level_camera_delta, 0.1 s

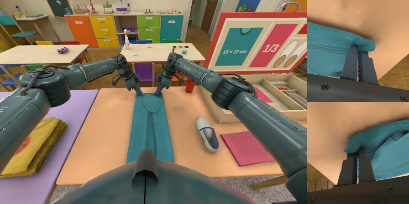R 23 428 504, -40 91 -11, 4 -10 -99, 5. L -78 428 503, 41 91 -1, -5 4 100, 5. Base. Head -3 45. Camera 446, 0 71 71, 100 0 0

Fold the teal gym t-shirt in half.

R501506499499500499495 L500505499499500500502 B500500500 E501500
